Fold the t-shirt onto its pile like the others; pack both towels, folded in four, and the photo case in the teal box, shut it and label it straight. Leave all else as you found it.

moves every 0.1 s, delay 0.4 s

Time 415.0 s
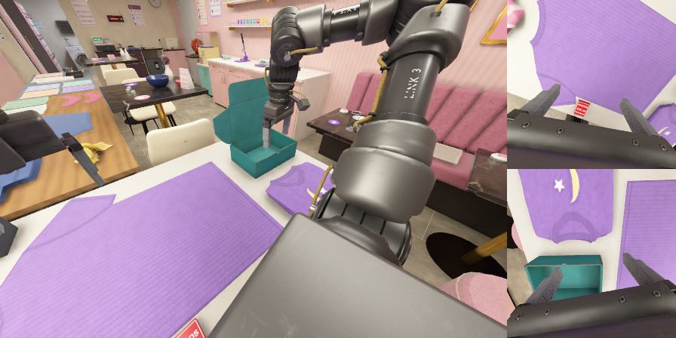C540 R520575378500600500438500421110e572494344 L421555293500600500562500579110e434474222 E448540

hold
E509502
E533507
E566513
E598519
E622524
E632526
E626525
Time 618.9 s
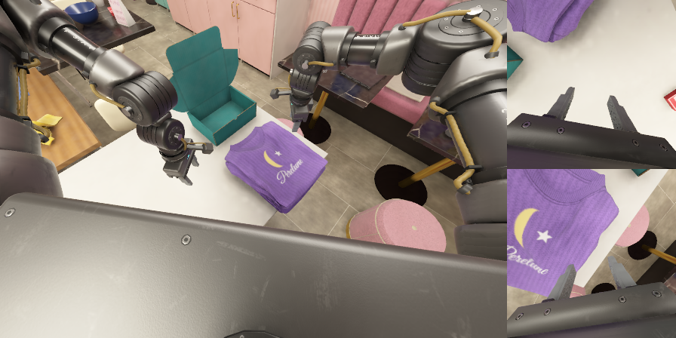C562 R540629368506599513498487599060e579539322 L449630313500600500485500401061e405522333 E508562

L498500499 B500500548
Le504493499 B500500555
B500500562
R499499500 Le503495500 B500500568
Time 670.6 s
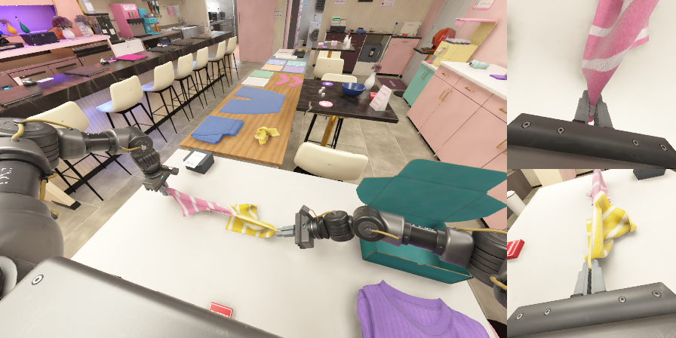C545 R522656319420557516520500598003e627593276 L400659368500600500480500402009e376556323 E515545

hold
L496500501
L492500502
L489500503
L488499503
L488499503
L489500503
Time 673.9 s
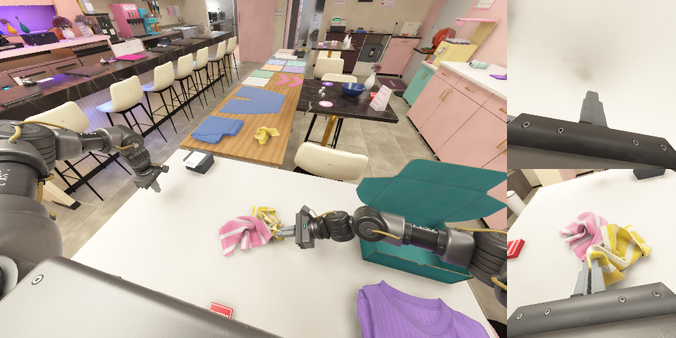C545 R522656319420557516520500598003e627593276 L389659371500600500480500402000e375557321 E515545

R489456506499500498500 L506479488498501495500
R490456506 L506479489498501495505
R490456506500500498500 L506480489499501495500
R490456506500500498500 L506480490499501495503
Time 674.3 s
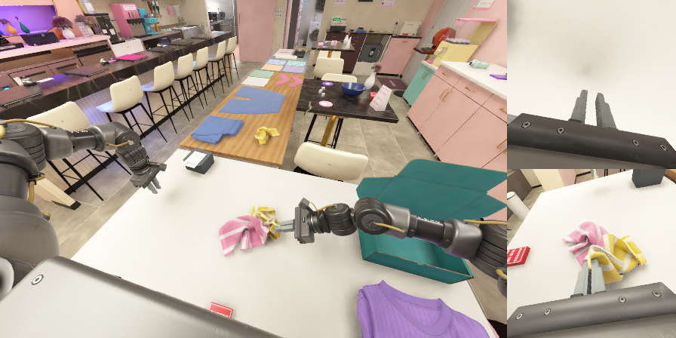C545 R520645321420558516520500598003e627587279 L390654369504600499479500402017e371555318 E515545

R489456506500500498500e492463516 L506480490499501496500
R490456506e490463515 L505480490499501496504
R490457507499500498500e490465513 L505481490499501496500
R490457507e489466512 L505481490498501496503
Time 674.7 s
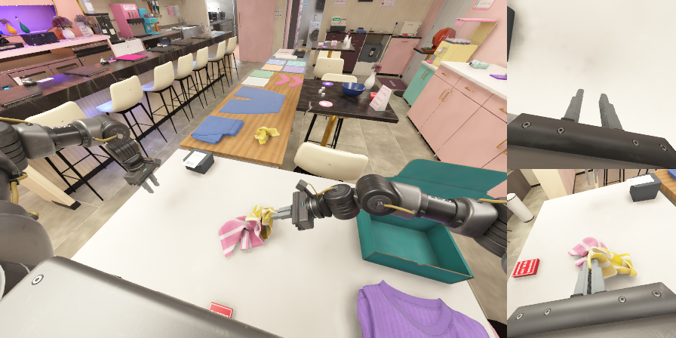C545 R516628323422560516520500598003e625576285 L393646364510599497478500402029e367552313 E515545

R490456507500500498500e489466511 L505481491498501496500
R490457506500500498500e489465508 L505481491499501496503
R490456507500500498500e487466507 L505481491499501496500e494494492
R490456507e485466506 L504481490499501496500
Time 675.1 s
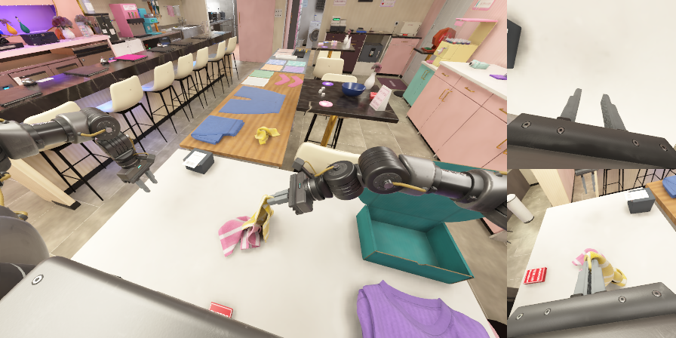C545 R512610326424563515520500598003e622562291 L395638360516599496477500403036e363549309 E515545

R490454507500500498500 L505479491499501496500
R490458507 L504482490499501497505
R490456507500500498500 L505481491499501497500
R490457508499500498500 L505482492499501497500e497493494
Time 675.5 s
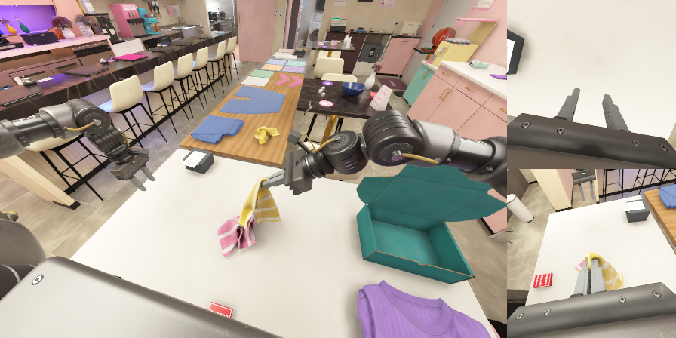C545 R507592328425565515520500598003e617547294 L397630357521598494475500403042e361547305 E515545

R490456508 L504482492499501497500
R490457507500500498500 L504482492499501497500
R490456507500500498500 L504482491499501497500
R491456508500501498500 L504482492499501497503e496495493
